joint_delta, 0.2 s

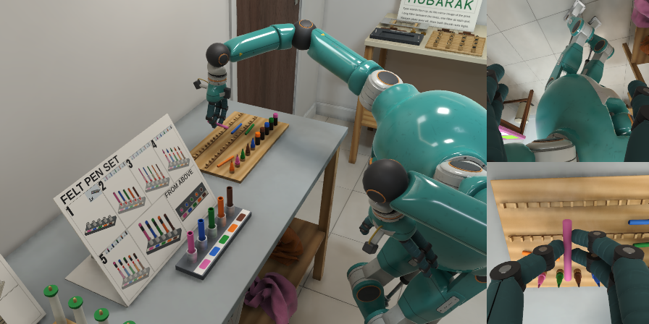R joints 125 86 -97 87 -76 83 -33, 565 -396 119, 6 -4 -100, -53 -85 0, 4, tips 0 -11 145, 12 10 146, -12 9 147. L joints 124 120 -75 131 -39 104 -8, 248 320 210, -34 -24 -91, 60 -80 -1, 126, tips 0 75 145, 12 -74 147, -12 -74 147. Torso joints 373. Base. Camera 628 976 888, -9 -82 -56, -99 11 0

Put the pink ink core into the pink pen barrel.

R566477489580443497605496t500511495i500491496m500490496 L501500501499500501500500 B500500500
